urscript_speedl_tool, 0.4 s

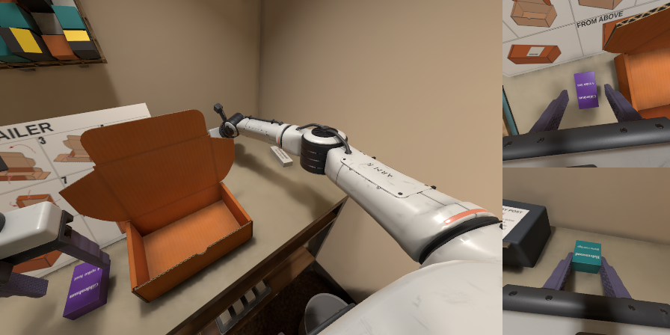R -173 380 694, -48 57 66, 81 0 59, 54. L -317 331 117, -8 98 15, 87 0 49, 78. Base. Camera 1219, 0 62 79, 100 0 0

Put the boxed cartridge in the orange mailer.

speedl(in_tool([0.051, 0.004, -0.098, 0.00, 0.00, 0.00]), a=5) # right
rq_move(175) # right
speedl(in_tool([0.000, 0.000, 0.000, 0.00, 0.00, 0.00]), a=5) # left
rq_move(100) # left
set_base([0.000, 0.000, 0.000])
